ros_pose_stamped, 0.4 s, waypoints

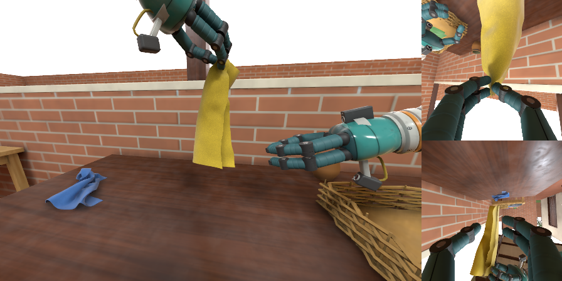R 479 -37 198, 17 94 -30, -98 17 -1, 36, tips 0 -27 146, 12 26 147, -12 26 147. L 506 88 372, 72 -51 -47, 57 82 0, 0, tips 0 8 144, 12 -9 146, -12 -8 146. Base. Head 14 14. Camera 199 24 284, 94 24 -25, 25 -97 0
right_pose: {position: {x: 0.4788, y: -0.0373, z: 0.1982}, orientation: {x: -0.521, y: 0.616, z: 0.375, w: 0.456}}
right_gripper: {position: 0.0363}
right_thumb: {thumb_x: 0.0000, thumb_y: -0.0274, thumb_z: 0.1457}
right_index: {index_x: 0.0115, index_y: 0.0260, index_z: 0.1469}
right_middle: {middle_x: -0.0115, middle_y: 0.0261, middle_z: 0.1467}
left_pose: {position: {x: 0.5062, y: 0.0878, z: 0.3719}, orientation: {x: 0.257, y: 0.818, z: -0.155, w: 0.491}}
left_gripper: {position: 0.0000}
left_thumb: {thumb_x: 0.0000, thumb_y: 0.0081, thumb_z: 0.1437}
left_index: {index_x: 0.0115, index_y: -0.0092, index_z: 0.1462}
left_middle: {middle_x: -0.0115, middle_y: -0.0082, middle_z: 0.1458}
base: {forward: 0.0000, left: 0.0000, turn_left: 0.000}
head: {pan: 0.249, tilt: 0.251}

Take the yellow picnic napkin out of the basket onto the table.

right_pose: {position: {x: 0.4788, y: -0.0381, z: 0.1984}, orientation: {x: -0.521, y: 0.616, z: 0.376, w: 0.456}}
right_gripper: {position: 0.0364}
right_thumb: {thumb_x: 0.0000, thumb_y: -0.0275, thumb_z: 0.1456}
right_index: {index_x: 0.0115, index_y: 0.0254, index_z: 0.1469}
right_middle: {middle_x: -0.0115, middle_y: 0.0262, middle_z: 0.1466}
left_pose: {position: {x: 0.5062, y: 0.0871, z: 0.3719}, orientation: {x: 0.257, y: 0.818, z: -0.155, w: 0.491}}
left_thumb: {thumb_x: 0.0000, thumb_y: -0.0007, thumb_z: 0.1397}
left_index: {index_x: 0.0115, index_y: -0.0003, index_z: 0.1422}
left_middle: {middle_x: -0.0115, middle_y: -0.0003, middle_z: 0.1425}
base: {forward: 0.0008, left: 0.0479, turn_left: -0.003}
head: {pan: 0.248, tilt: 0.252}
